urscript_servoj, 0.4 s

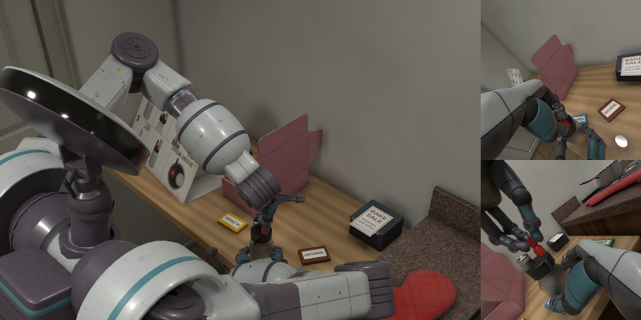R joints 79 15 -124 108 -12 -100 -162, 585 104 68, 73 57 -38, 61 -79 -1, 59, tips 22 16 153, 29 96 155, 6 96 154. L joints 114 28 -121 120 60 -92 141, 588 91 193, 1 2 -100, -71 -70 -2, 7, tips 22 -45 153, 33 -72 154, 9 -72 154. Torso joints 542. Base. Camera -280 -701 1299, 56 57 -60, 69 -72 -3
servoj([1.3871, 0.2605, -2.1605, 1.8920, -0.2120, -1.7449, -2.8209]) # right
rq_move(128) # right
set_thumb([0.022, 0.016, 0.153]) # right
set_index([0.029, 0.096, 0.155]) # right
set_middle([0.006, 0.096, 0.154]) # right
servoj([1.9865, 0.4968, -2.1190, 2.1019, 1.0385, -1.5976, 2.4577]) # left
rq_move(241) # left
set_thumb([0.022, -0.045, 0.153]) # left
set_index([0.033, -0.072, 0.154]) # left
set_middle([0.009, -0.072, 0.154]) # left
set_torso([0.542])
set_base([0.000, 0.000, 0.0000])

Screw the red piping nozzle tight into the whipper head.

servoj([1.3889, 0.2605, -2.1604, 1.8943, -0.2142, -1.7484, -2.8216]) # right
rq_move(159) # right
set_thumb([0.025, 0.050, 0.146]) # right
set_index([0.029, 0.074, 0.151]) # right
set_middle([0.007, 0.085, 0.152]) # right
servoj([2.1021, 0.6860, -2.2839, 2.2191, 0.6758, -1.0331, 1.7817]) # left
rq_move(255) # left
set_thumb([0.025, -0.075, 0.140]) # left
set_index([0.031, -0.058, 0.148]) # left
set_middle([0.007, -0.056, 0.146]) # left
set_base([0.000, 0.000, -0.0002])
